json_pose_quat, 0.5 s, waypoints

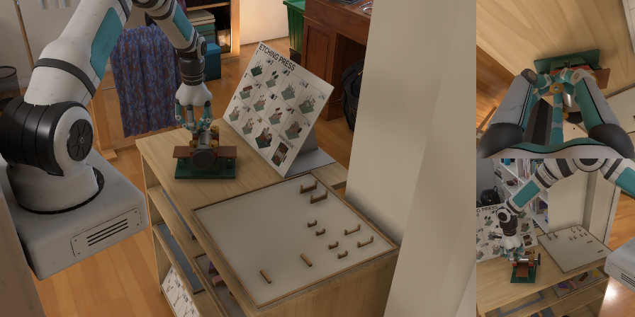R 579 350 120, 0 0 -100, -25 -97 0, 19, tips 0 -16 145, 14 -10 145, 15 12 146, -7 18 146, -12 -10 144. Base. Camera -127 -704 842, 53 64 -55, 77 -64 -1
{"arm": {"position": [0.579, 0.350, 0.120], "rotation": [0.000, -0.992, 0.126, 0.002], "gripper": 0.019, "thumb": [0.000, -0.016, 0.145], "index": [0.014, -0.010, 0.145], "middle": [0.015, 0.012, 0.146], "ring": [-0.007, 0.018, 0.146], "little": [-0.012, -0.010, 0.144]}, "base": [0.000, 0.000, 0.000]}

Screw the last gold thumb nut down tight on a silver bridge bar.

{"arm": {"position": [0.579, 0.349, 0.120], "rotation": [0.002, -0.998, 0.068, 0.001], "gripper": 0.004, "thumb": [0.001, 0.002, 0.133], "index": [-0.011, 0.014, 0.121], "middle": [-0.013, -0.008, 0.122], "ring": [0.007, -0.011, 0.124], "little": [0.011, 0.002, 0.126]}}
